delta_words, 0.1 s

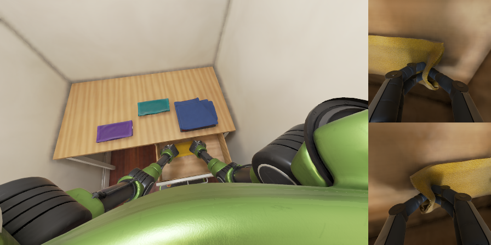R 90 1094 303, -25 94 21, -95 -20 -22, 3, tips 0 -9 146, 12 11 147, -12 11 147. L -113 1094 270, 16 94 29, -97 20 -11, 3, tips 0 5 145, 12 -15 147, -12 -15 147. Base. Head -12 64. Camera 1772, 0 90 44, 100 0 0

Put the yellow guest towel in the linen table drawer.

R right 1 open 8t500490499i500509499m500509500 L left 1 down 1 tipaway 0 open 9t500513500i500494498m500494499 B500500500
